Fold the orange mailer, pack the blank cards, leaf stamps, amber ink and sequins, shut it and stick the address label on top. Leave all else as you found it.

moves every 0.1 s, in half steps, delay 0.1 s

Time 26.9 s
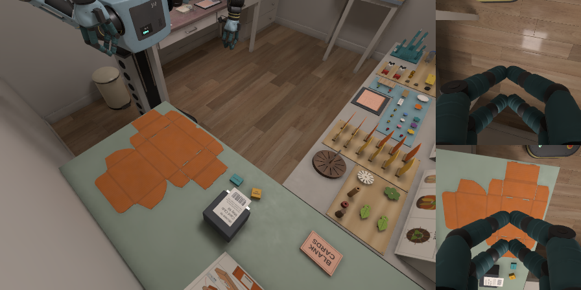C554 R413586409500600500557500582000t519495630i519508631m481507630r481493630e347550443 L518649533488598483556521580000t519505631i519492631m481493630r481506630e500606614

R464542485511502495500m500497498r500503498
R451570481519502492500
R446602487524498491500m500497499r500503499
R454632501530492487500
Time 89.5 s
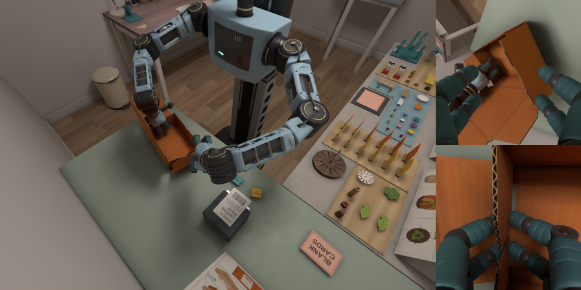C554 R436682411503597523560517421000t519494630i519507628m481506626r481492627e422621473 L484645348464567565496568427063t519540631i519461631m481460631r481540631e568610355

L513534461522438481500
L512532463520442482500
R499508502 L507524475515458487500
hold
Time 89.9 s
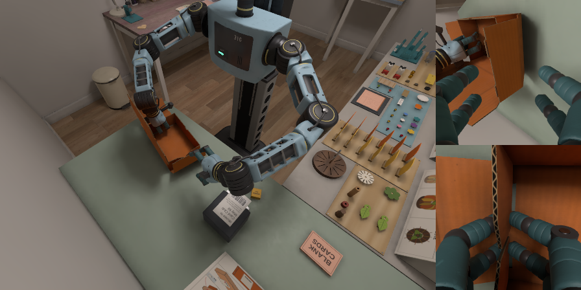C554 R436682411503597523560517421000t519494630i519507628m481506626r481492627e422621473 L486651341448564557530576442063t519540631i519461631m481460631r481540631e576612356

hold
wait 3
L499498502
L499498504
hold
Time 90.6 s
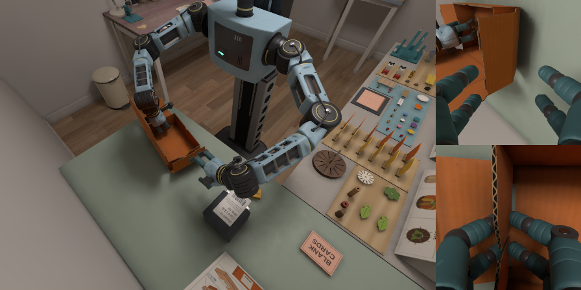C554 R436682411503597523560517422000t519494630i519507628m481506626r481492627e422621473 L487653339445563554537577448063t519540631i519461631m481460631r481540631e578612356

hold
L499498502
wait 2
Lt500483500i500497500m500494500r500485500
Lt500478501r500488502
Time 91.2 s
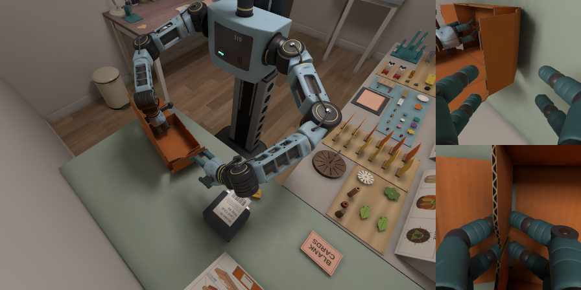C554 R436682411503597523560517422000t519494630i519507628m481506626r481492627e422621473 L487652339445563554537577448063t519539631i519460631m481460631r481540631e578612356

Lt500478500i500497500r500481497
Lt500487499r500481496
Lr500481495
Lr500482494
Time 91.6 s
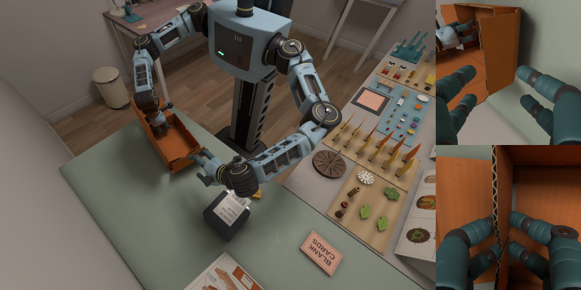C554 R436682411503597523560517422000t519494630i519507628m481506626r481492627e422621473 L487652339445563554537577448042t519515631i519458631m481455631r481519629e578612356

Lt500499500r500483492
Lr500483491
Lr500484490
Lr500485489
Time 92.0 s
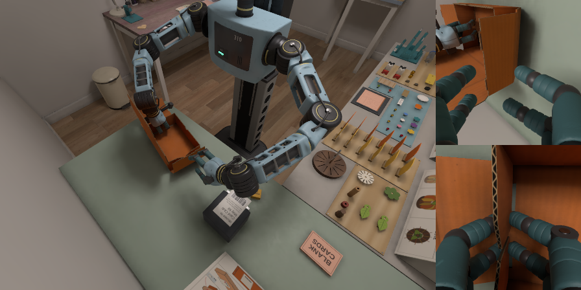C554 R436682411503597523560517422000t519494630i519507628m481506626r481492627e422621473 L487652339445563554537577448040t519514631i519458631m481455631r481499621e578612356

Lr500486488
Lr500489489
Lr500493490
L497506503r500496492
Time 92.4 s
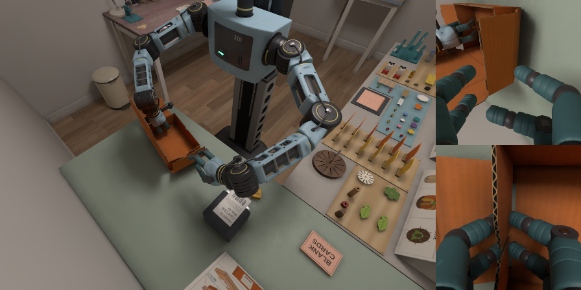C554 R436682411503597523560517422000t519494630i519507628m481506626r481492627e422621473 L487652339445563554537577448040t519514631i519458631m481455631r481484608e578612356

L490542509r500498493
L482580518r500498493
L473600529500502500500r500499493
L468594539r500499493
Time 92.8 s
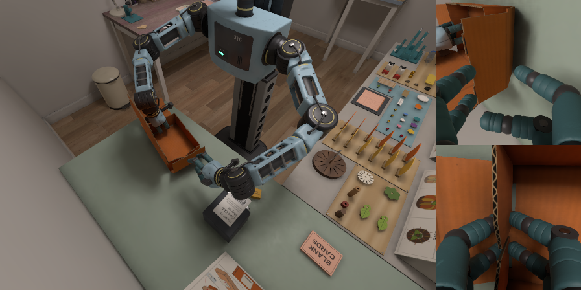C554 R436682411503597523560517422000t519494630i519507628m481506626r481492627e422621473 L485661341445563554537577448040t519514631i519458631m481455631r481481600e576614357

L458560556
L450524571498500499500
L444498581495500497500
L444490581490500495500
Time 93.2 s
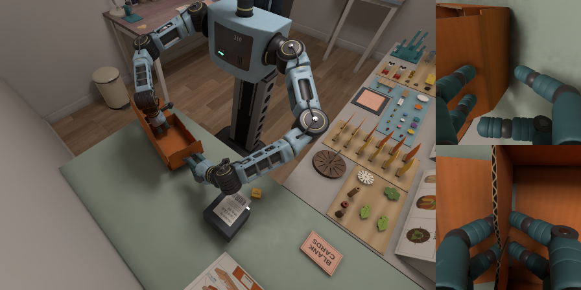C554 R436682411503597523560517421000t519494630i519507628m481506626r481492627e422620473 L477671351446564555537577447040t519514631i519457631m481455631r481480594e573619357

L450488573482500489500i500499499
L461488559472500481500
L473494541461500474500i500498499
L481498528453500468500i500499500
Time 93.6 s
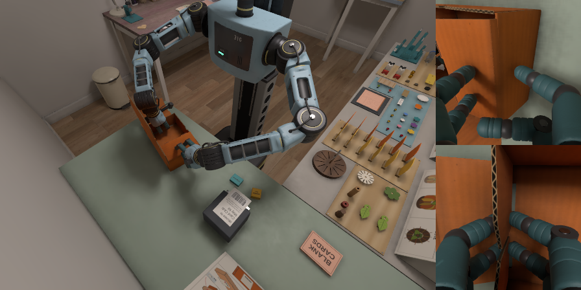C554 R436682411503597523560517422000t519494630i519507628m481506626r481492627e422621473 L470669363451574546542566438041t519514631i519457630m481455631r481480594e570617357

L488502516448500463500i500499501e448450492
L489504514445500462500i500501502e434448496
L491508511445498460500
L488514510445498462500t499499500i500504502
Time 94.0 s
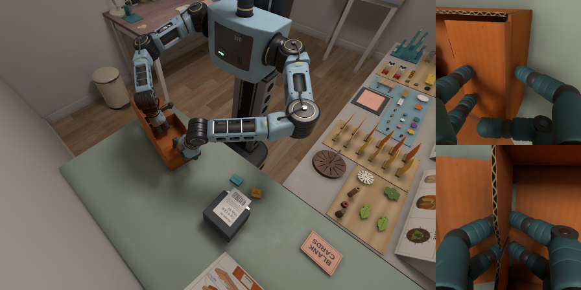C554 R436682411503597523560517422000t519494630i519507628m481506626r481492627e422621473 L468670365469593520553534422043t519514631i519456631m481454631r481480594e562609355

L490522507453498468500i500505502
L491526505464500477500t499498500i500505501
L495520504479500485500t500497500i500504500
L499512502t500496499i500502498
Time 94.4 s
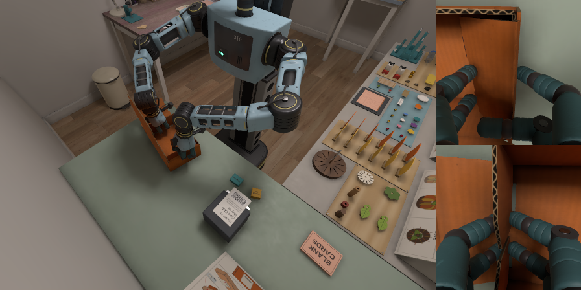C554 R436682411503597523560517422000t519494630i519507628m481506626r481492627e422621473 L467674365487599494557503418040t518515632i519459633m481454631r481480594e549604357

hold
L501504502500500500500
hold
hold
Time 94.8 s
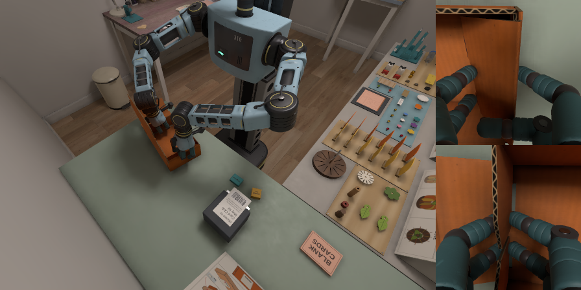C554 R436682411503597523560517422000t519494630i519507628m481506626r481492627e422621473 L467674365488599492557500418039t518514631i519459631m481454631r481480594e547603357

Lt501492499i500510500m500510500
Lt502487498i500515500m500517500r500500499
Lt502482497m500519499r500499499
Lt502481496i500511500m500519497
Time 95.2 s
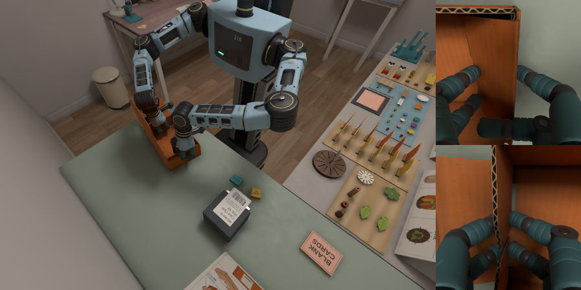C554 R436682411503597523560517422000t519494630i519507628m481506626r481492627e422621473 L467674365488599491557500418030t519511632i519465631m481465631r481480594e547603357

Lt501481494m500519496
Lt499485493m500519495r500500501
Lt498489491i500505499m500518494
Lt497496493m500518494
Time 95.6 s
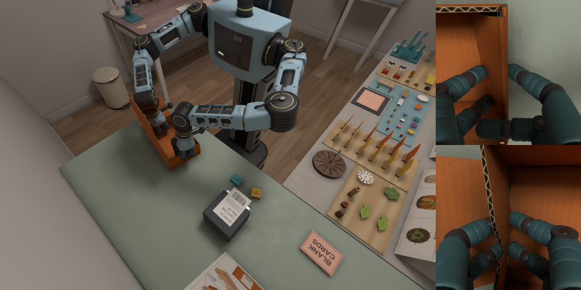C554 R435683411504597523560517422000t519494630i519507628m481506626r481492627e422621473 L467674365488599491556499417019t520505633i519470631m481475630r481479593e547603357

Lt497501494i500505500
Lt500502500i500505500
Lt501501502i500506500m500514495r500501501
Lt503498504i500507500r500502502
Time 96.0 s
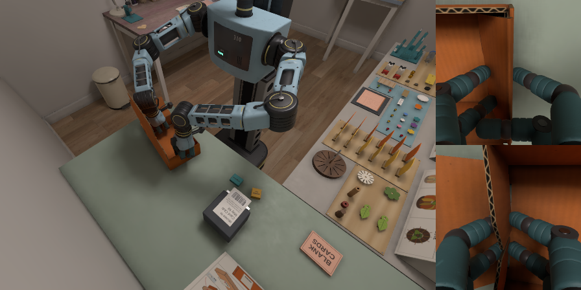C554 R435683411504597523560516421000t519494630i519507628m481506626r481492627e422621473 L466674366488599492556500417021t518511630i519474631m481480628r481479593e547604357

Lt503494502i500508499m500511496
Lt502491500i500508500m500508502
Lt501488496i500517495m500511499
Lt499486492i500519494m500512498
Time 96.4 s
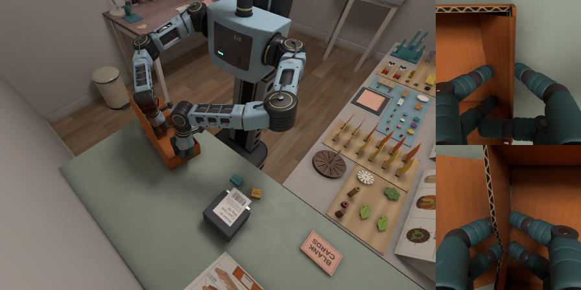C554 R435683411504597523560516421000t519494630i519507628m481506626r481492627e422621473 L466674366488599492556500417018t520511635i519477632m481482630r481481594e547604358

Lt497489492i500517494r500499499
Lt497492493m500512496
Lt497491492i500515495r500498499
Lt498489490i500514495m500512496r500497499
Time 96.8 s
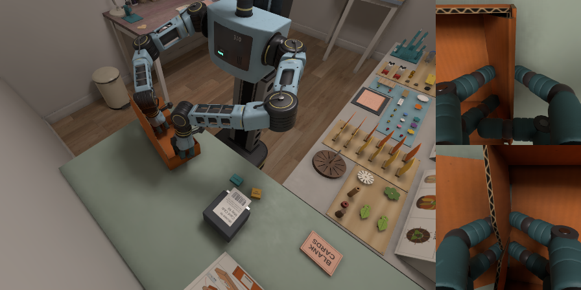C554 R435683411504597523560516421000t519494630i519507628m481506626r481492627e422621473 L466674366488599492556500417015t518511632i519480631m481483630r481480593e547604357

Lt499486490
hold
hold
hold
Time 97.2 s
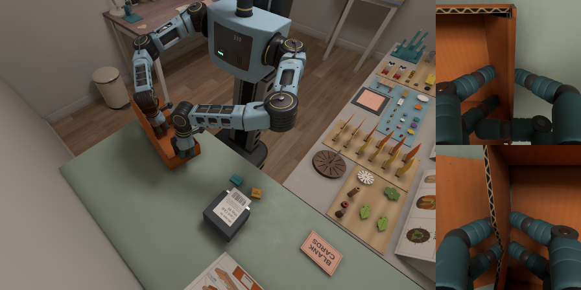C554 R435683411504597523560516422000t519494630i519507628m481506626r481492627e422621473 L466675366487599492557500418015t516510628i519480631m481483630r481478592e547604357

L504506499494498495500
L504514499489498491500
L504518499486500487500
L504518499485500486500t504496505r500503504
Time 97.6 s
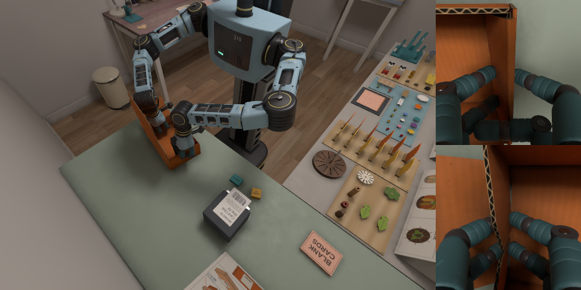C554 R435683411504597523560517421000t519494630i519507628m481506626r481492627e422621473 L466675366490599488557496418013t516509628i519481631m481484630r481478590e546603358

L504520499483500484500t507489502r500506508
L504520499481498485500t509489501i500511496r500508512
L505522496483498484500t508488499i500511496r500508514
L507522494485498486500t503489497r500508513
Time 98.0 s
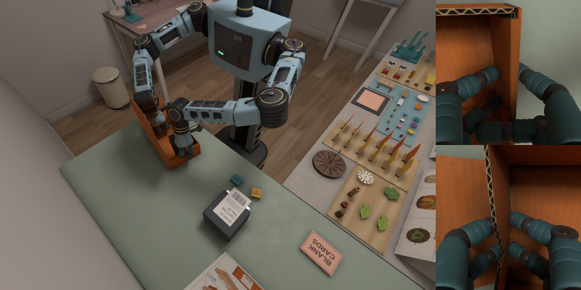C554 R435683411504597523560516421000t519494630i519507628m481506626r481492627e422621473 L466675366496597477556483419009t523508633i519483630m481486629r481481590e541603360

L507524494t496490495r500506512
R502506499 L507526494
L507526494
L507526494
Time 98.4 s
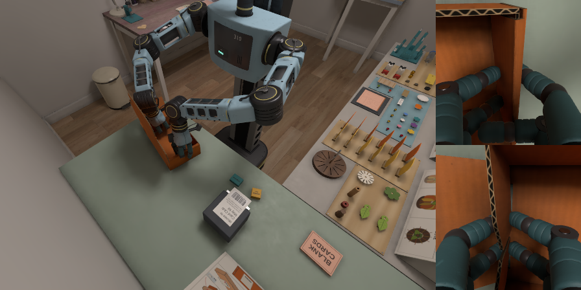C554 R435683411504597523560516421000t519494630i519507628m481506626r481492627e422621473 L466676366500596471555476420006t522507633i519485629m481488629r481482589e537602361

hold
Lt496501497r500498504
Lt494502495m500508498r500496503
Lt493505495r500495501
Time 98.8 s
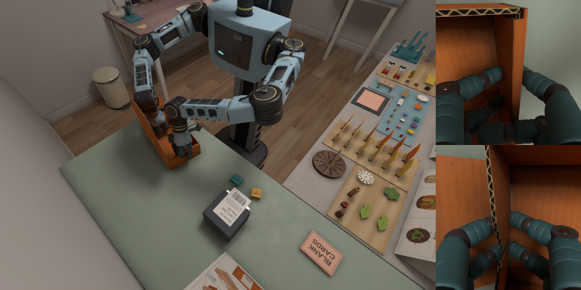C554 R435683411504597523560516421000t519494630i519507628m481506626r481492627e422621473 L466676365501596471555476420006t520508632i519487629m481489628r481481587e537602361

Lt495502494r500495501
Lt498499498
Lt502497502r500498505
hold
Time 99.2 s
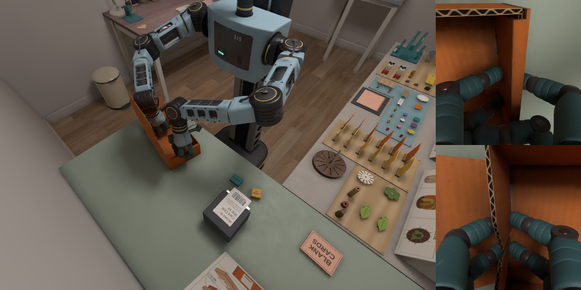C554 R435683411504597523560516421000t519494630i519507628m481506626r481492627e422621473 L466677365500596472556477420008t514511627i519487629m481489629r481478584e537603361

R502504499 L507512494
L507508496
R499504498502496499500 L512508497501496496500
R499504498502492499500 L515508502501492496500
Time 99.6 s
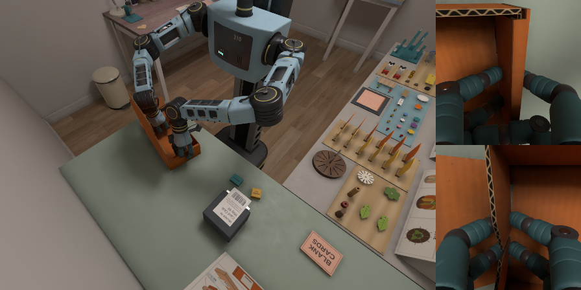C554 R435683411504597523560516422000t519494630i519507628m481506626r481492627e422621473 L466677365500596472556477420007t516510630i519487629m481489629r481477585e537603361

R496504495502488499500 L523508508501486496500
R494504495500484500500 L529508512499482496500t503498501r500504510
R494504493500480500500 L532508516499478498500t505496501r500507513
R494504493500478500500 L532508518501478498500t507494501r500508514
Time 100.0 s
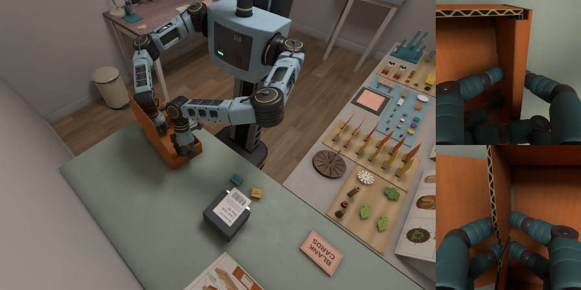C554 R435682410502597523566516426000t519494630i519507628m481506626r481493627e423620472 L469676367503596472562476425007t518510631i519488629m481489629r481478587e538602361

R494504493502480499500 L530510518501478498500t506491500i500508497m500508498r500508514
R494504493502484499500 L525510515501482498500t503489498i500509496m500508498r500508514
R495504497502490499500 L519510509t498488495i500511495m500509498
hold
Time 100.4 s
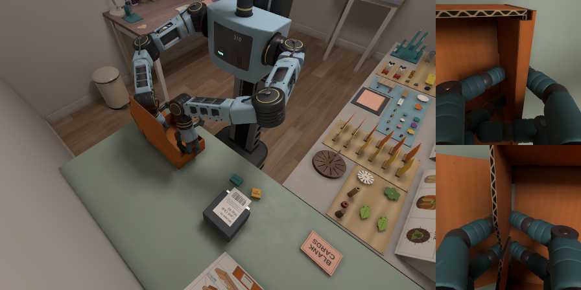C554 R434682408499597523574516435000t519494630i519507628m481507626r481493627e423620471 L473676370507596472570475433004t523510634i519490628m481490630r481481590e539602360

hold
Lt495498495r500497504
Lt493500494r500496502
Lt492501494r500494500
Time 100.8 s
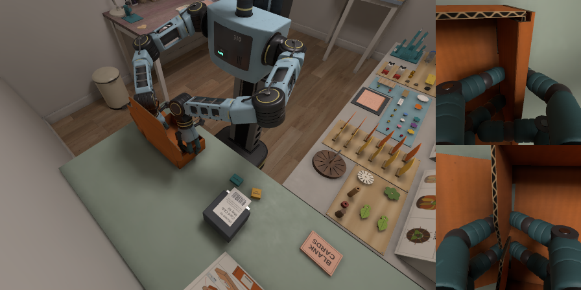C554 R434682408499597523575516436000t519494630i519507628m481507626r481493627e423619471 L473676370507596472570475433005t519510632i519490628m481490630r481481590e539602360

R498504501e498482494 Lt496496493r500494500
Re497464488 Lt499492496
Re496448485 Lt504489499m500510497r500496502
Re499446482
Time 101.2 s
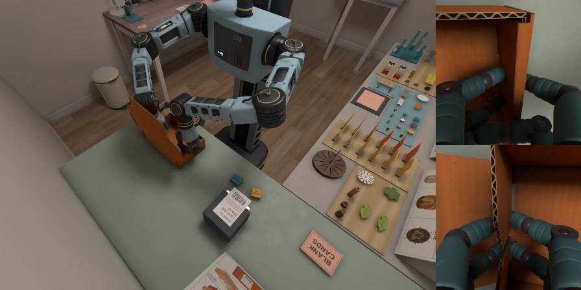C554 R434682408499597523575516436000t519494630i519507628m481507626r481493627e423617470 L474676370506596472571476434006t514511628i519489628m481489631r481478588e539603360

Lr500503508
Lm500511497r500505511
Lr500507513
Lm501510498r500507513
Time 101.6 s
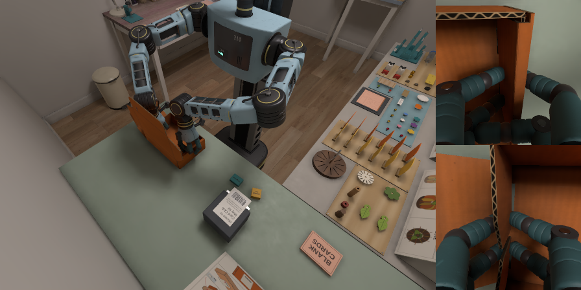C554 R434682408499597524575516436000t519494630i519507628m481507626r481493627e422610468 L473676370507596472571476433005t517510631i519489628m481489631r481479589e539603360

Li501510496m501510498r500507513
Li501509496m501510498
Rt500511495i500486493m500490496r500511495 L506510500504498499500
Rt500505498i500494497m500496498r500505498 L506510500513498509500
Rt500499500i500501500m500501500r500499500 L504510501523498520500e547506482
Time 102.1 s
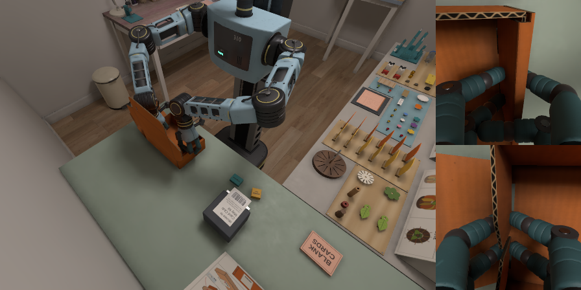C554 R434682408499597523575516436000t519494630i519507628m481507626r481493627e422610468 L473676370507596472570476433005t517511631i519490628m481490632r481482590e539603360

Rt500497500i500503500m500503500r500497500e503498495 L504510501523498522500
R499500502501500502500t500496499i500504500m500504500r500495500
R499468502492502509500t500497500 Lr500497503
R499424504480504516500i500501500m500503501 Lm500510497r500495501
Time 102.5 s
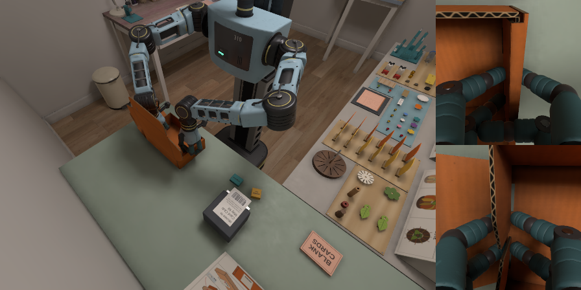C554 R434682408498597524575517436004t519490630i519510628m481510626r481491626e422609468 L473676370496598482572490432005t517511631i519491628m481490633r481482590e546603358

R495388510468504513500m500500501r500498501 Lr500494500
R489376518466502506500m500496500 Lm500511498r500494500
R478382525462500492500 Lr500494499
R472396531461500482500t500496500i500503501m500501502r500499502 Li500509496m500513497r500494500
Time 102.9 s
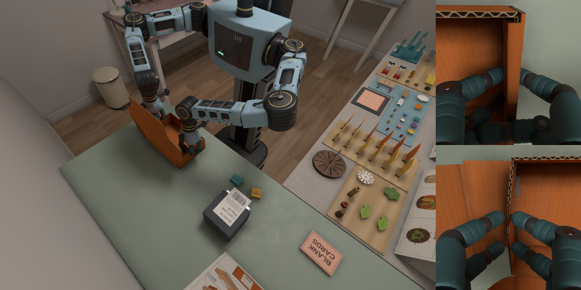C554 R432664410492600506573510432006t519489630i519511628m481509626r481488627e417600478 L474676370496598483573491432005t517510631i519490628m481488634r481480588e546603358

R474428526470500484500t500495501i500504502m500505504r500498503 Lr500501507
R484464515483500491500i500505502m500507504r500497503 Lr500501508
Rm500506503r500497502
Rt500499500i500503501
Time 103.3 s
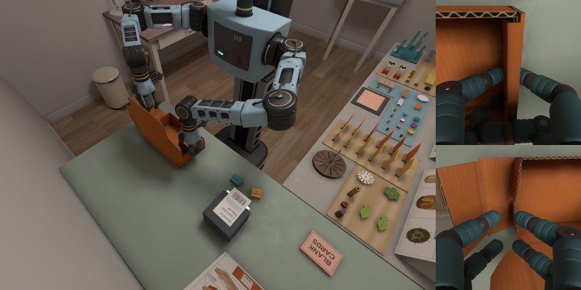C554 R429652413500599489573492432015t519484631i519515630m481513630r481485630e413597494 L473676371496598483573491432005t517511631i519490628m481489634r481480589e546603358

Rm500503501r500498501 Lr500500506
Lm500512497r500499506
hold
R499494502494500493500t500490500i500510500m500510500r500490500
R496478507479502479500t500479500i500521500m500521500r500478500
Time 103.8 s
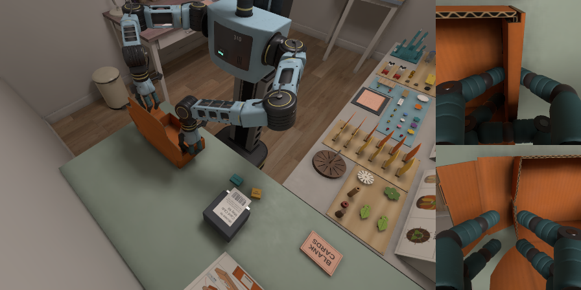C554 R429652413500599489573492432018t519483631i519517631m481517631r481483631e413597494 L473676371496598482573491432005t517511631i519490628m481488634r481481589e546603358

R487464514465502465500t500478500i500522500m500522500r500478500
R478462525454502457500
R461476538451502454500
R440504557451502454500
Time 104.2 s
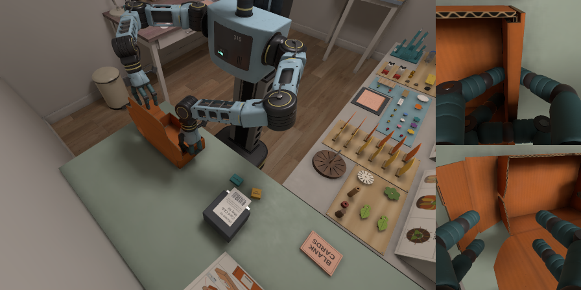C554 R427647415520593468568463436061t519461631i519538631m481538631r481462631e412600507 L473676371496598483573491432005t517511631i519490628m481488634r481481589e546603358

R421528573454502455500
R410542585454502457500
R421540577460504464500
R448526549473504479500
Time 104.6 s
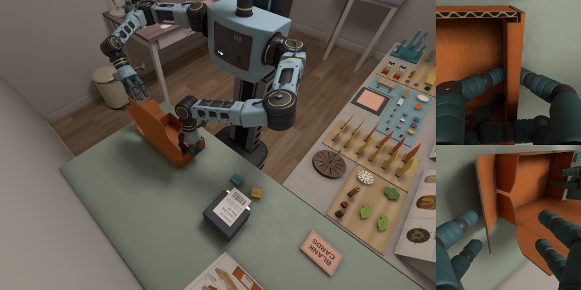C554 R414651428542571444552430451064t519460631i519540631m481540631r481460631e416605528 L473676371496598483573491432005t517511631i519490628m481488634r481481588e546603358

R479510521
hold
hold
hold
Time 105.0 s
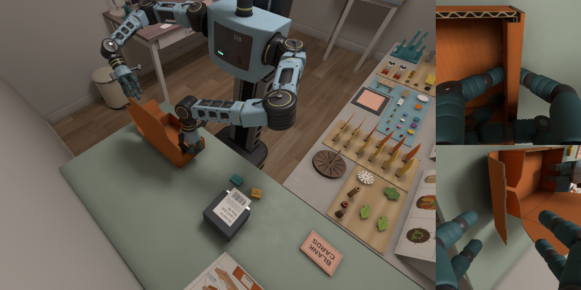C554 R409653432546563437546423456064t519460631i519540631m481540631r481460631e419607534 L473676371496598483573491432005t517511631i519490628m481488634r481481588e546603358

hold
hold
R506498498
hold
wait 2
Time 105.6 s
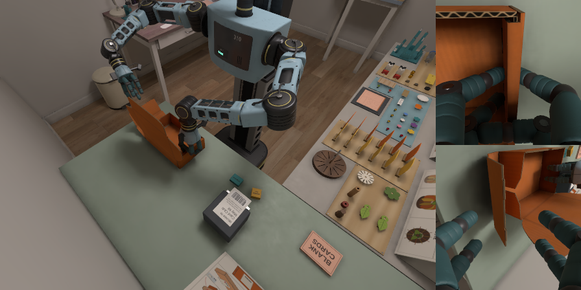C554 R410653432546563438547423456064t519460631i519540631m481540631r481460631e419607534 L473676371496598483573491432005t517511631i519490628m481488634r481481588e546603358

Rt500505500i500503500m500506500r500504500
Rt500522500r500515500
Rt500523500r500518498
Rt500520500r500519497
Rr500519495
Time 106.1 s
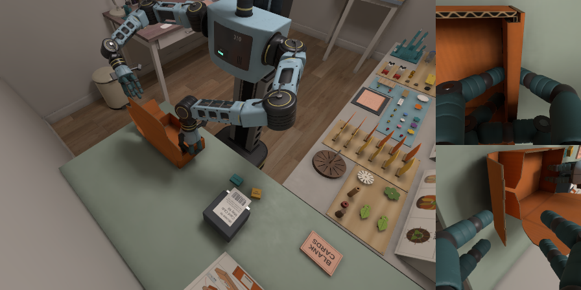C554 R410653432546563438547423456047t519480632i519542631m481545631r481474631e419607534 L473676371496598483573491432005t517511631i519490628m481488634r481481588e546603358

Rr500518494
Rr500518492
Rr500517491
Rr500516490
